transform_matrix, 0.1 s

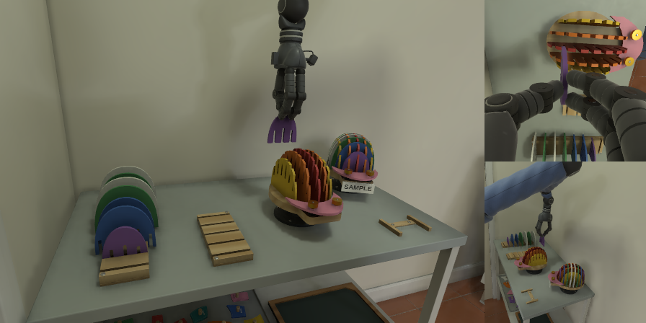R 711 -260 1092, -5 4 -100, -87 49 7, 0, tips 0 -12 176, 15 10 178, -15 11 177. Camera 266 432 1216, 62 -72 -32, -75 -66 5
matrix: -0.497 -0.866 -0.052 0.711 -0.868 0.495 0.044 -0.260 -0.012 0.067 -0.998 1.092; gripper: 0.000; thumb: 0.000 -0.012 0.176; index: 0.015 0.010 0.178; middle: -0.015 0.011 0.177

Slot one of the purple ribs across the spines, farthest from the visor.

matrix: -0.497 -0.866 -0.055 0.708 -0.868 0.496 0.035 -0.293 -0.003 0.065 -0.998 1.071; gripper: 0.001; thumb: 0.000 0.008 0.165; index: 0.015 -0.007 0.170; middle: -0.015 -0.005 0.170
